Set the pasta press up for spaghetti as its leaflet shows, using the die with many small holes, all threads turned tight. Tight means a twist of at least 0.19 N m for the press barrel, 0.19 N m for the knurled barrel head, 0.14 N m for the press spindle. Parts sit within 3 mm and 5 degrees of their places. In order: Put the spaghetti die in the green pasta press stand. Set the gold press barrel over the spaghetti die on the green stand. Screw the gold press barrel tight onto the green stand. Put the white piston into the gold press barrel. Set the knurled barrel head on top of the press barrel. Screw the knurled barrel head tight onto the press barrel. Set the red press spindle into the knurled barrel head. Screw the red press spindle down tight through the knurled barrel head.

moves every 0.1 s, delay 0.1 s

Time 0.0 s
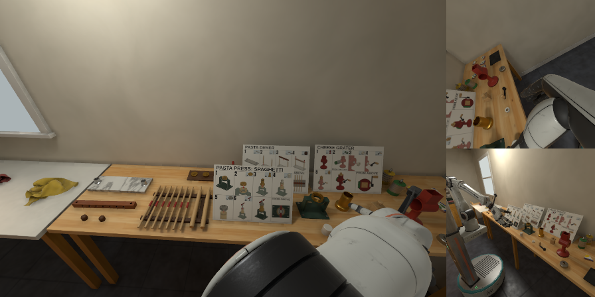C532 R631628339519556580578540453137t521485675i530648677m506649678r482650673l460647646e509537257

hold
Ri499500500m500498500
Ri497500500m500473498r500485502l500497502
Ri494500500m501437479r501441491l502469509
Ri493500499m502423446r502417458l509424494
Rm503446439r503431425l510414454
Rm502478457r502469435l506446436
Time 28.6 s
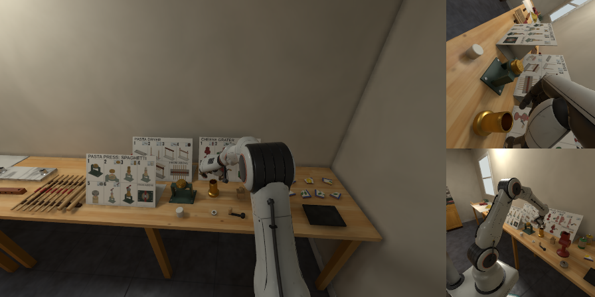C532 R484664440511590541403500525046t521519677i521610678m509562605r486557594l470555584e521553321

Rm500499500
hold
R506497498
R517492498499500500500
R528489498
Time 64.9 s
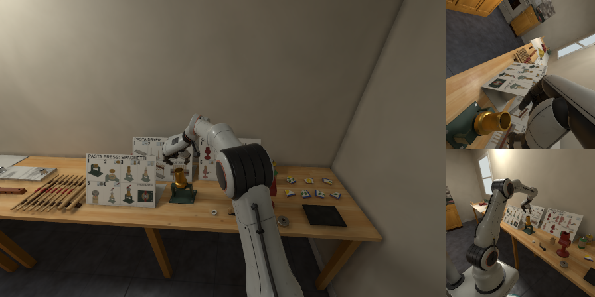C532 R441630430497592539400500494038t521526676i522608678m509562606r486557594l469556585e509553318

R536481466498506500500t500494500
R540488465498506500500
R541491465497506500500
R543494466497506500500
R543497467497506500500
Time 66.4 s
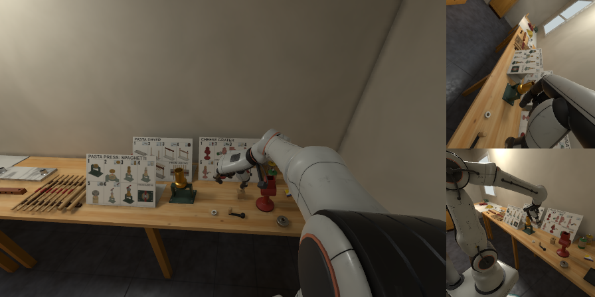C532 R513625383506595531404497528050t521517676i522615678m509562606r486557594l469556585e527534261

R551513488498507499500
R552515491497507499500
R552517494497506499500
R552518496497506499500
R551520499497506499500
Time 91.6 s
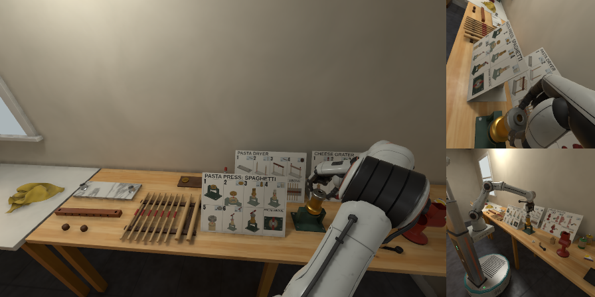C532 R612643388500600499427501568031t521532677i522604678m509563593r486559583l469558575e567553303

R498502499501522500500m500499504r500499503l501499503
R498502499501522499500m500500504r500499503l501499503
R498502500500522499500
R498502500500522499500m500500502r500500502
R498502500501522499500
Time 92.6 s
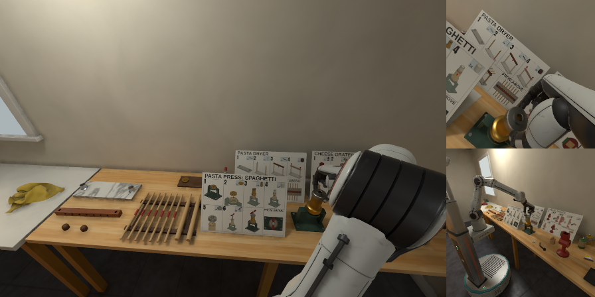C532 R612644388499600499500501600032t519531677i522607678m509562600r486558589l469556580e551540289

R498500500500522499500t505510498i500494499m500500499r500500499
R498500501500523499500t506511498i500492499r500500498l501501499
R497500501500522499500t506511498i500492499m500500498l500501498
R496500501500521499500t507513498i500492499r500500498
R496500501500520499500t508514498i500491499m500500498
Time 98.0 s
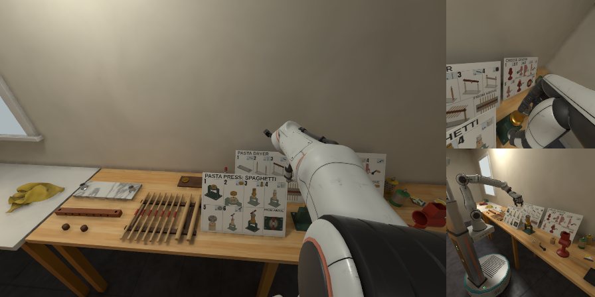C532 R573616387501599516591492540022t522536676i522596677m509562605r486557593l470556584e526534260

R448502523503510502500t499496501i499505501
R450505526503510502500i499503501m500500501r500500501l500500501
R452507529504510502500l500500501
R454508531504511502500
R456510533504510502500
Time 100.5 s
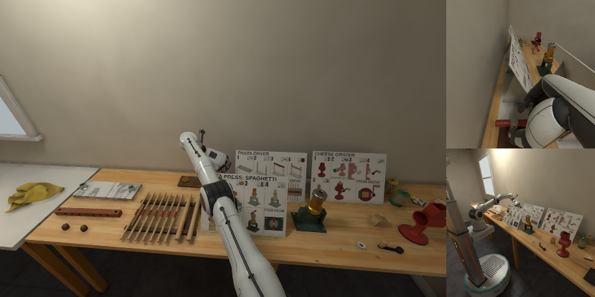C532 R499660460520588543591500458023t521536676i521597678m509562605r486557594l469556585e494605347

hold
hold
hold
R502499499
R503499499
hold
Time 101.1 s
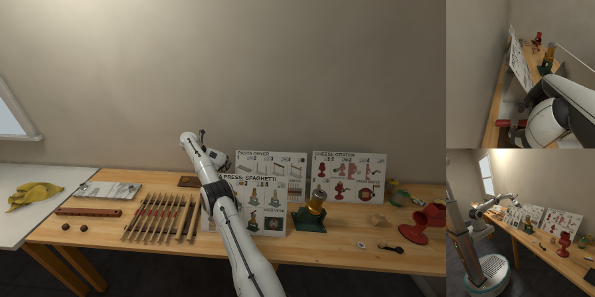C532 R499659460520588543591500458023t521536676i521597678m509562605r486557594l469556585e494605347

hold
hold
R504505499
R507511500
R508515501
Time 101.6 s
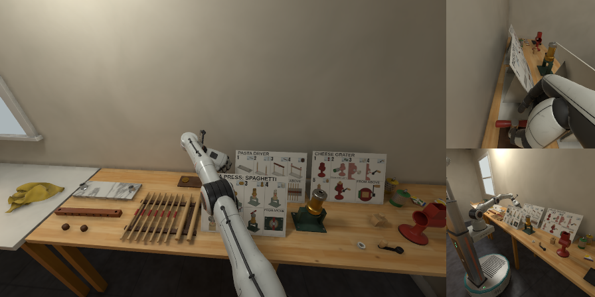C532 R500661460520588543591500458023t521536676i521597678m509562605r486557594l469556585e495604347

R507515501t500501500i500498499
R505515500i500499500
R503515499
R502515499t500504499i500496499r500500499l501500499
R501513498t500501500i500498500r500501500l501500500
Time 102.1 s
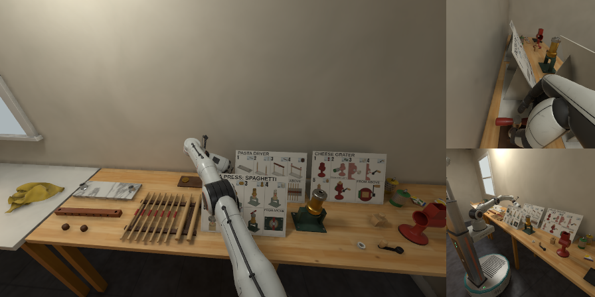C532 R503670461520588543591500458021t521537676i522597678m509562605r486557594l469556585e496605347

R501507498t500503499i500496499r500500499l500500499
Rt501507499i501492499m500500496r500501496l500501497
R501499499t500499501i500501500m500500501r500500501l500500501
Rt500500501i500499500m500500501r500500501l501500501
Rt499495501i499505501m500500503r500500503
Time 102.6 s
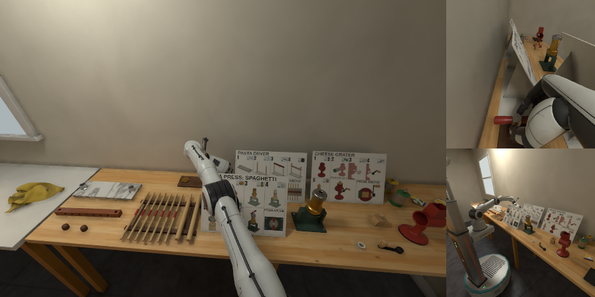C532 R503673461520588543591500458015t522541676i522592677m509561604r486557593l470556584e496605347

hold
Rt500498500
hold
Rt500504500i499497500
R502499499t500503500i500498500r500500499
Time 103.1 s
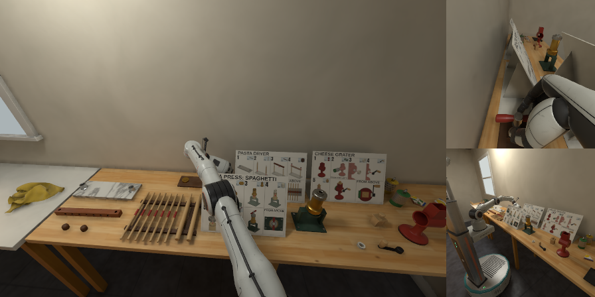C532 R503673461520588543591500458019t521538677i522595678m509562606r486557594l470556584e496606347

R503499499t501507498i501493498m500500497r500500497l500500498
R503499499t500504500i500495500m499500500r499500500l500499500
Rm500500501r500500501
Ri499498501
Rt499503500i500495500l500500501
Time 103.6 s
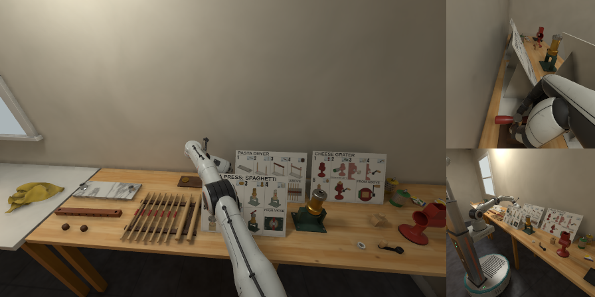C532 R503673461520588543591500458010t522544676i522589678m509561605r486557594l470555584e496605347

Rt500504500i501494500
Rt500501500i500498500
Rt501507498i501492497m500500498r500500498l500501498
Rt501514496i502486495m500499495r500500496l501501496
Rt502518495i503483494r500500496
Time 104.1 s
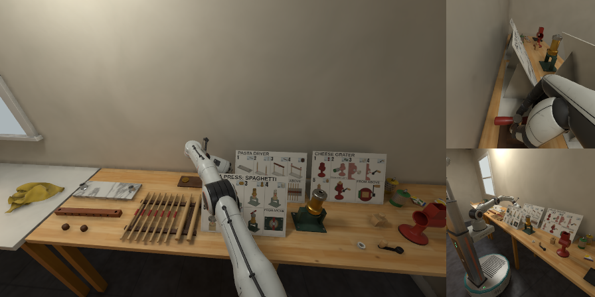C532 R503673461520588543591500458008t521545677i522586678m509562605r486557593l469556584e496605347

Rm500500495r500500496l501501496
Rt502518495i503483495m500500495r500500496l501501496
Rr500500496
Rm500500496r500501496l500501497
Rm500500496r499501496l500501497
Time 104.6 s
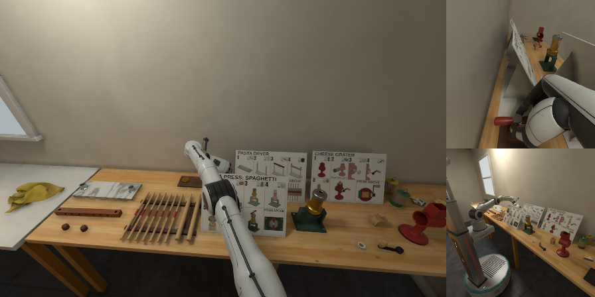C532 R503673461520588543591500458006t521546677i523585678m509561597r486557586l470557578e496605347

R501496498
R501486499i502483494m500500496r499501496l500501497
R501472499
R501458498m500501497r500502497l500501498
R502449495
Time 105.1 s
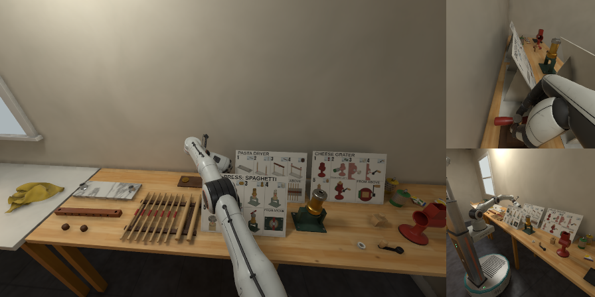C532 R503665460519588543591500458006t521546677i522585678m510562592r486559581l469559573e496603347

R504445490m500502498r500502499
R507446484
R511450478
R513453474
R516456470
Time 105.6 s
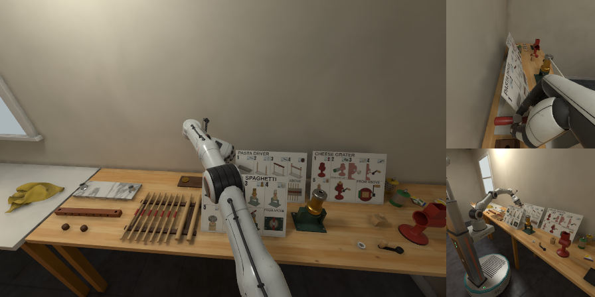C532 R506638453519588543591500459008t521546677i522585678m510564589r486560580l469559573e499583340

R518458466
R521461463
R522463462
R524465462
R526467461
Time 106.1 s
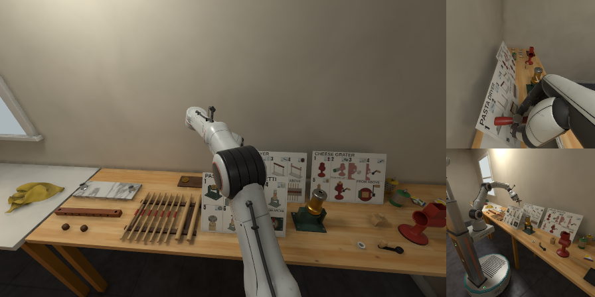C532 R516616435519588544591501459008t521546677i522585678m510564589r486560580l469559573e507556322

R528470461
R529471461
R532473461
R534474461
R536476462
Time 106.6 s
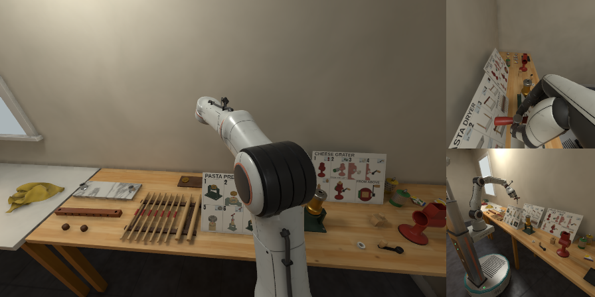C532 R532601414519588544591501459008t521546677i522585678m510564589r486560580l469559573e517541299

R537478464
R540480465
R542482467
R545484469
R547486471
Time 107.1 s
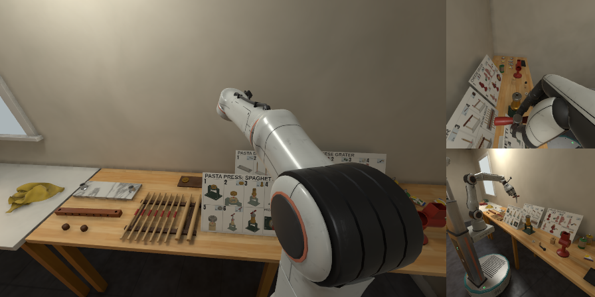C532 R553590395519588543591501459008t521546677i522585678m510564589r486560580l469559573e526535277

R548489474
R551492477
R553497482t503518495
R555501486
R555508491
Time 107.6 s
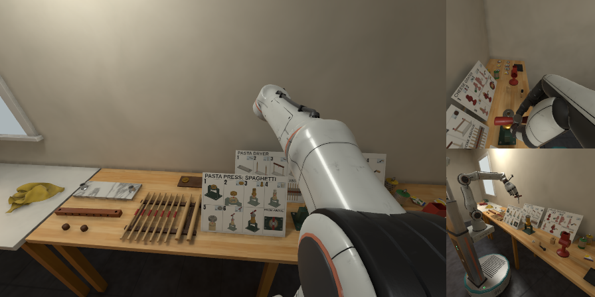C532 R579587383518588543591501459008t521546677i522585678m510564589r486560580l469559573e527534263

R554513496
R550522502
R545530506
R535538507
R525542507
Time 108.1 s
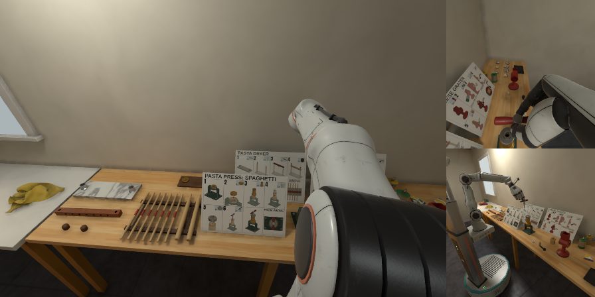C532 R606598382518589542591501459008t522546677i522585678m510564589r486560580l469559573e527534267

R514539505
R505531502501500499500
R501518500
hold
hold
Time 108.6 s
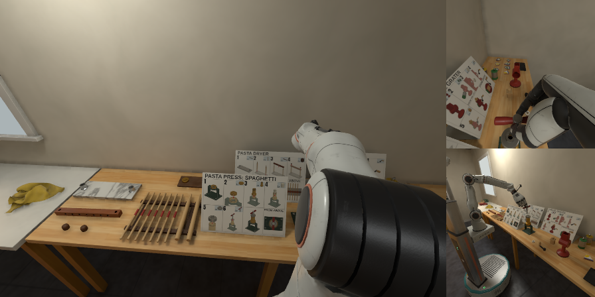C532 R611614384519588543591500459008t522546677i522585678m510564589r486560580l469559573e530534273

hold
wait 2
R499499500
R498500501
hold
hold
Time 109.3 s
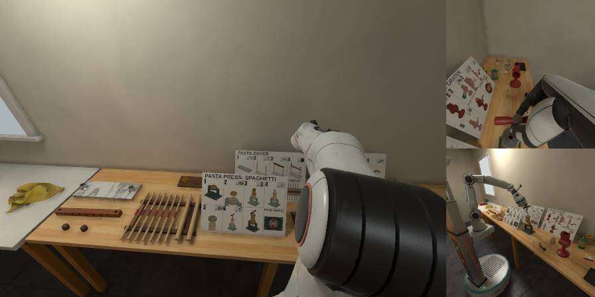C532 R611615385519588543591500459008t522546677i522585678m510564589r486560580l469559573e530534273

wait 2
R501501501
R501503502
R501504503
R501503503500499500500
R502503503
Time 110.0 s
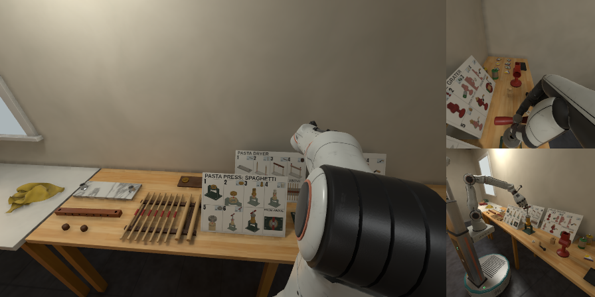C532 R611616386519588543591500459008t522546677i522585678m510564589r486560580l469559573e531535275

R502503502
R501503502
R501503502
R500503501
R500502500
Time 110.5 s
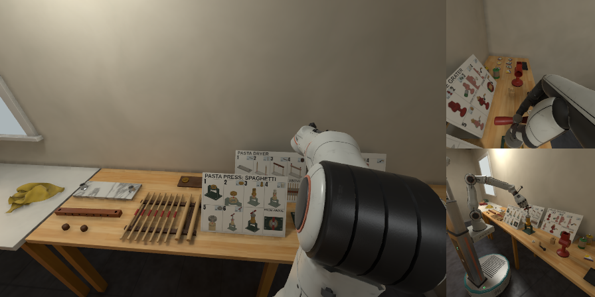C532 R612619387519588543592500460008t522546677i522585678m510564589r486560580l469559573e531535277

R499502499
R500503499
R500503499t503519494i502485495
R500503499
R500498499
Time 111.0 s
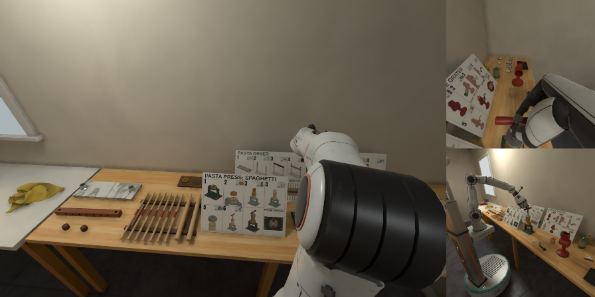C532 R612620388519588543592500460008t522545677i522584678m510564589r486560580l469559573e532535278

R500498499
hold
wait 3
R499499498500508500500
R498500499500516500500
R497500500500519500500
